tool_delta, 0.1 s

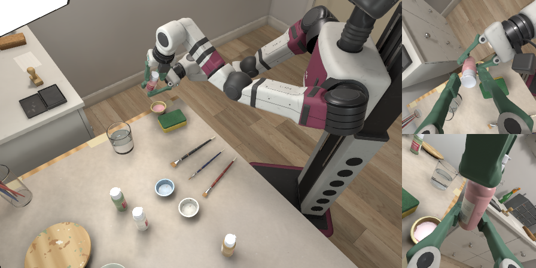R -192 723 795, -78 12 -61, -60 -43 68, 24. L -155 644 778, -35 90 25, 90 25 35, 37. Camera 819, 1 78 63, 100 -1 0

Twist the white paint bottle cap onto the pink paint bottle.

R500500500500500500493 L500500500500501472500
